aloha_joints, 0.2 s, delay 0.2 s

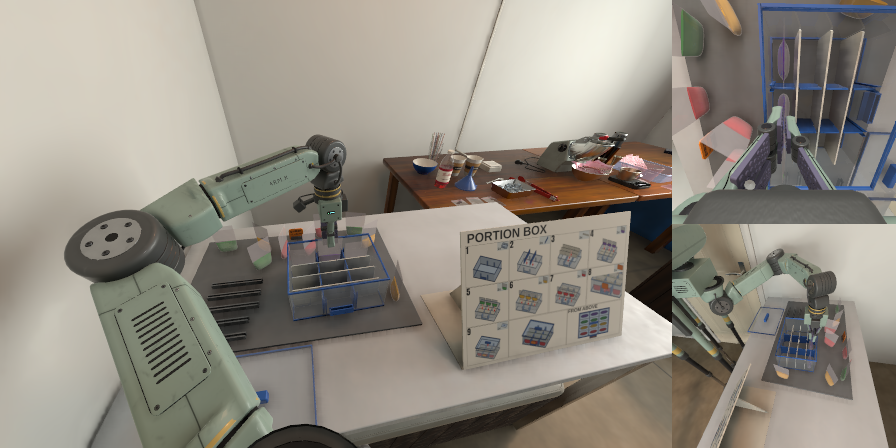R joints -32 107 81 99 -110 -95 30, 689 -176 130, -1 -3 -100, -99 16 1, 2. Torso joints 618. Base. Camera 238 -29 542, 75 -27 -60, -34 -94 0
[-0.562, 1.872, 1.413, 1.728, -1.918, -1.652, 0.519, 0.02, 0.618, 0.000, 0.000, 0.000]

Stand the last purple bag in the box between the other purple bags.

[-0.567, 1.834, 1.440, 1.759, -1.876, -1.623, 0.506, 0.02, 0.618, 0.000, 0.000, 0.000]
